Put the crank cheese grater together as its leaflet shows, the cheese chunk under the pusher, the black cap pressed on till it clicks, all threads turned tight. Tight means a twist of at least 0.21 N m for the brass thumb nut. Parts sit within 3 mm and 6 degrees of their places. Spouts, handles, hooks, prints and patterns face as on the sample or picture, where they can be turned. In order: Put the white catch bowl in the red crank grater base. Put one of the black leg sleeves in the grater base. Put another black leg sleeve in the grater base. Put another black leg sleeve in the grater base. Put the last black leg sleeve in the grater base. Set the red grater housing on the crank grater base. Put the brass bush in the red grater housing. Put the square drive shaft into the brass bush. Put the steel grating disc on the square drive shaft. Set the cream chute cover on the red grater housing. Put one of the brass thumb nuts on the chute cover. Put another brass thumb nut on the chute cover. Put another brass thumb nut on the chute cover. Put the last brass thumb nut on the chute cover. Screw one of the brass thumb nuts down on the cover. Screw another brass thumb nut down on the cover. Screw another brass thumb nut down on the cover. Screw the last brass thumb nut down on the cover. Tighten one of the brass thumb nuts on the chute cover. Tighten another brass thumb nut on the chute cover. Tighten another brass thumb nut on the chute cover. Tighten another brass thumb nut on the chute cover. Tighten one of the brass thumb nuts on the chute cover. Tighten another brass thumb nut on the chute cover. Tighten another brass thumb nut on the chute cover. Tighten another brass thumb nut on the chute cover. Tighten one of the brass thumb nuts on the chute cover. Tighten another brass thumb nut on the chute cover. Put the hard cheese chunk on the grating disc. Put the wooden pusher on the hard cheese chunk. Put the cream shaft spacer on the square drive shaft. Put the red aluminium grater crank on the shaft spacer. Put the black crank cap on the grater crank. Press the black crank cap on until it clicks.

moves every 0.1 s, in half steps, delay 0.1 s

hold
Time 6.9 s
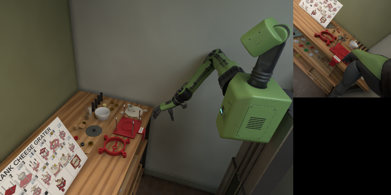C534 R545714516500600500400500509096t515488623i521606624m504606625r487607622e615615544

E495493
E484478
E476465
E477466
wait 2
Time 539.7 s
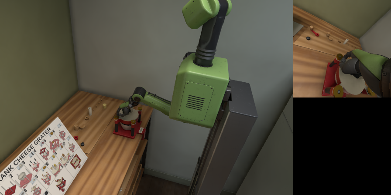C534 R486709504511599492422514561000t533578595i525607622m505540564r490538559e571673481

R506500487500496500500i503498501
R505500489i503498501
R503500488500494500500i504499500
R499500486500494500500i505502499
R497500486500494500500i505504499
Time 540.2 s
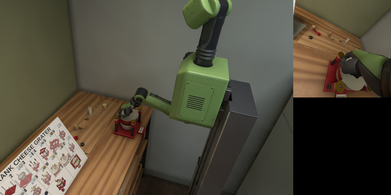C534 R488709502512599493420514559000t533578595i525604623m505540564r490538559e573673479

R493500484500492500500i505502499
R490498482500492500500i506502499
R485498482500492500500i509502499
R483498482500492500500i511503499
R479498480499492502500i513504499
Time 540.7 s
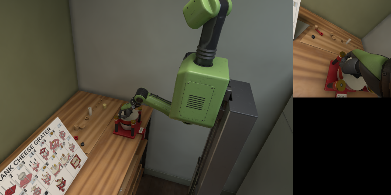C534 R488709501513599493419515557000t533578595i522606623m505540564r490538559e572674478

R475500480499490502500i514504498
R472500480i515503498
R469500481i517507496
R468500480i518506497
R467502482i519508497
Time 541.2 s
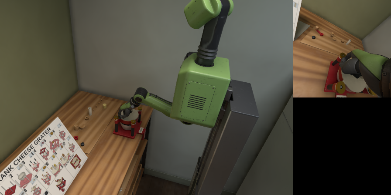C534 R486708501513599493419514556000t533578595i520600624m505540564r490538559e570674478

R464502482i520512496
R463502484i521513495
R463502487500494500500i524519492
R462504489i521523491
R463504491499496502500i526525489
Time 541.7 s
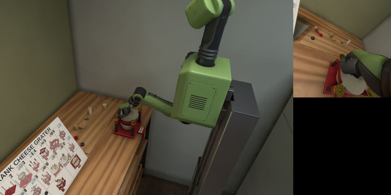C534 R485708502513599493419514557000t533578595i522593626m505540564r490538559e568674479

R462504493499496502500i524528488
R464504494500498500500i525530486
R463504496i526532485
R464504497500498500500i526534483
R467504496499500502500i525536482
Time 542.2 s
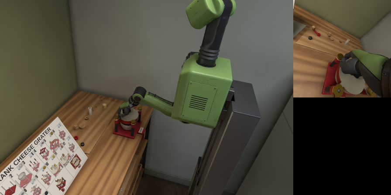C534 R485708504512599493421514559000t533578595i528590627m505540564r490538559e568674481

R469504497i524537480
R467504496500498500500i524538478
Ri523538478
Ri518540479
Ri517542478
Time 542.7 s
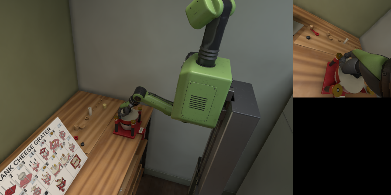C534 R486708504512599492422514561000t533578595i533590626m505540564r490538559e569673481

Ri516542479
Ri515542479
Ri515542479
Ri516540479
R465502500i515540479
R468496499i514540479
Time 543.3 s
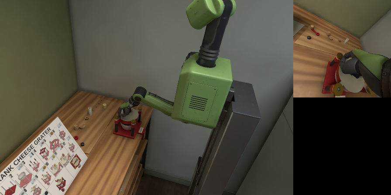C534 R486708504512599492422514561000t533578595i531593626m505540564r490538559e569673481

R471490498
R468480499i512540480
R462472500
R454468507501500506500i509539480
R448470515502504508500
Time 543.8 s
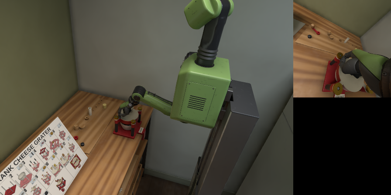C534 R486707504516598491422518560000t533578595i529595626m505540564r490538559e566674481

R452476513503502511500i510538481
Ri498499501
Ri492484512
Ri492480512
R506500501
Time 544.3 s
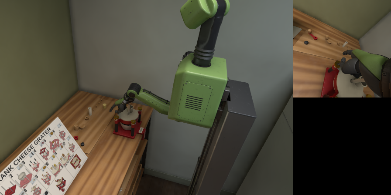C534 R479704506512599492423514562000t533578595i532621616m505540564r490538559e562673483

Ri498493503
R496506500
R497512498i500498501
R501518498
R503518499
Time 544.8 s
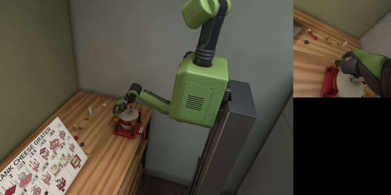C534 R479705506512599492423514562000t533578595i529610621m505540564r490538559e563673482

R506514499
R508510498500500500500
R515508495
R522504490500498500500
R522502490
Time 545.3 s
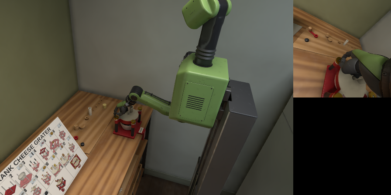C534 R482709505512599492422514562000t533578595i529610621m505540564r490538559e567673481

R517500492
R514500492
R512500491
R512500488500498500500i501494502
R510500487500496500500i502493503
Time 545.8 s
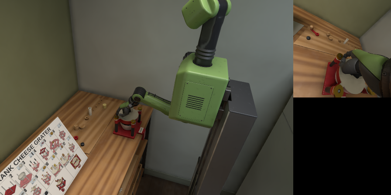C534 R485709504512599492422514561000t533578595i528615619m505540564r490538559e570673481

R507500485500494500500i503492503
R503500483500494500500i503492503
R502500482500494500500i503491503
R498500480500492500500i504492503
R495500481500492500500
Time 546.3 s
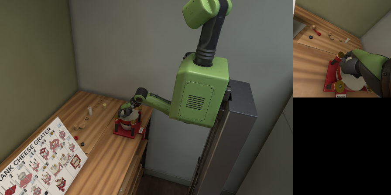C534 R488709502512599492421514559000t533578595i524609622m505540564r490538559e573673479

R491500480500492500500
R487500480500492500500i507495502
R485500479500490500500i509496501
R482500480i511497501
R478500479500490500500i513497501
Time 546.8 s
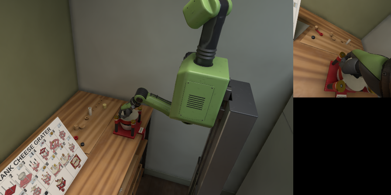C534 R487709501512599493419514556000t533578595i520606622m505540564r490538559e572674478

R475500480i515499500
R473502479i516500500
R470502479i517503498
R468502480i518503498
R467504482i520507497
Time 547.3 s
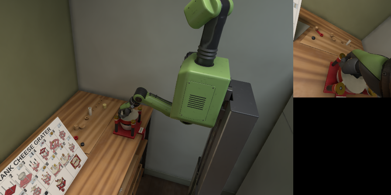C534 R486708502512599493418514556000t533578595i519598624m505540564r490538559e569674478

R467504482i521507497
R467504485498494499500i523513496
R465504488498496499500i524515495
R467504489i525517494
R468506492500496500500i526519493
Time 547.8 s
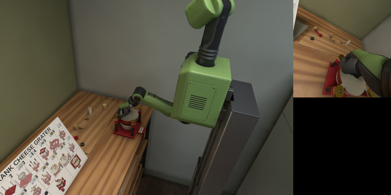C534 R484708503512599493419514557000t533578595i521591626m505540564r490538559e568674479

R468506492497498501500i525522492
R468506492497498501500i525525490
R469506493498498499500i525527489
R472506492498498499500i524530487
R475506491497500501500i524532486
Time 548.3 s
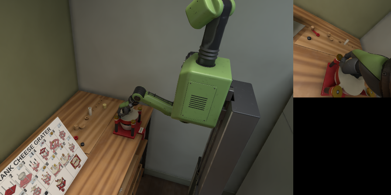C534 R485708505512599493421514560000t533578595i529588626m505540564r490538559e568673481

R476506493499500502500i523534484
R478504494i522535483
R479504492500498500500i521536482
R481502493i519537481
R482502491i517536482
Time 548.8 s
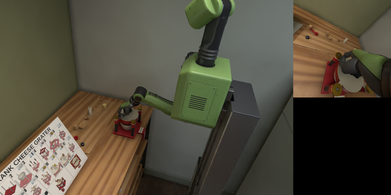C534 R487708505512599492423514562000t533578595i534593625m505540564r490538559e570673482

R482502491i515535481
R483500489i513533481
R483500489499496502500i512531480
R481498488499494502500i511526481
R483498485i510524482
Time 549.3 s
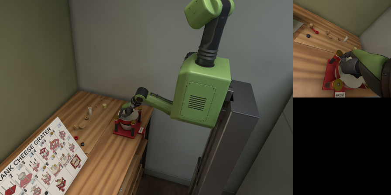C534 R489709504513599492423515562000t533578595i535613620m505540564r490538559e572673481

R485496482501492503500i509516486
R495498481i502503497
Ri491484512
R504500498i489478516
Ri489480513
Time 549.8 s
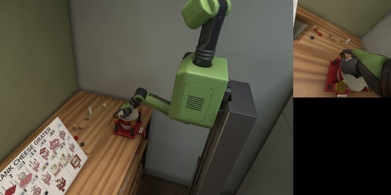C534 R487708501511599493420514559000t533578595i539629610m505540564r490538559e572673479

Ri493483509
Ri492484508
R506510499499500494500i493484508
Ri492483508
Ri492482507
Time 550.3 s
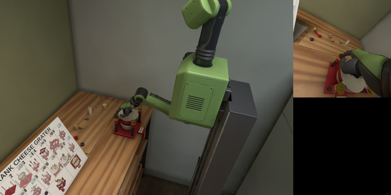C534 R486707501509599494420511558000t533578595i532619617m505540564r490538559e573673479

Ri493480507
Ri494479507
Ri495479507
R510512499i495479507
R510504499i496481506
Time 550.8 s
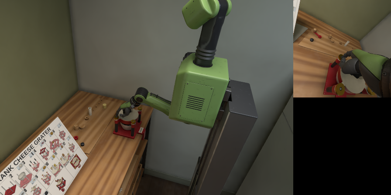C534 R486707501508599494419510558000t533578595i528614620m505540564r490538559e573673479

R507496500496504491500i496480505
R499490502497506493500i498483504
R489490507497506493500i499488502
R475490513i502505499
R471494517499504497500i504513497
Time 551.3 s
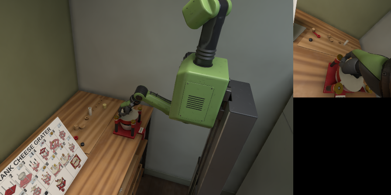C534 R485704502511599492422514561000t533578595i525593625m505540564r490538559e568674481

R471498517500504500500i503511498
R476498516500504500500i502509497
R488498509i501505498
hold
hold
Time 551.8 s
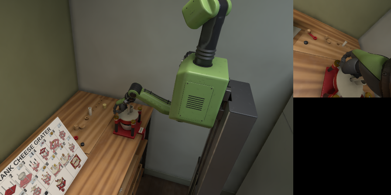C534 R479704506512599491424515563000t533578595i528609621m505540564r490538559e562673483

R500508500
R500518500502498501500
R501520498500496500500
R503516499
R508512498
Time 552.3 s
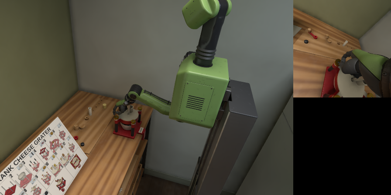C534 R479707506512599492422514562000t533578595i529609621m505540564r490538559e564674482

R514510497
R519506493
R521502489500498500500
R518500490
R515500491i500498501
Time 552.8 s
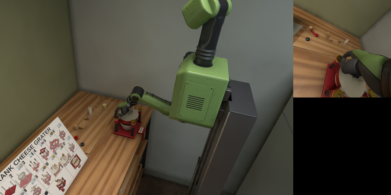C534 R483709504512599492422514561000t533578595i529614619m505540564r490538559e568673481

R515500491i501497502
R515500491500498500500i501495502
R512500488500496500500i501493503
R510500487500496500500i501490505
R508500484500496500500i502488506
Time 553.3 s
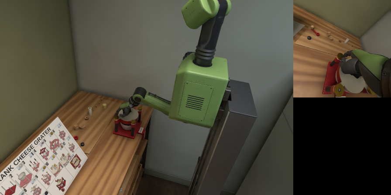C534 R486709503512599492422514560000t533578595i528620616m505540564r490538559e571673480

R507500481500494500500i502486506
R505500480500492500500i503483507
R504500479500492500500i503482508
R500500477500492500500i506481508
R497500475500490500500i508479508
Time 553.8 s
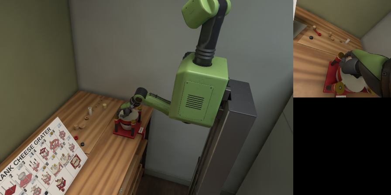C534 R487709502511599493420514558000t533578595i522621616m505540564r490538559e572673479

R494500475i509477508
R491500473499490497500i511475508
R489500472499488497500i512476508
R487500471i513475508
R486502470i514474508
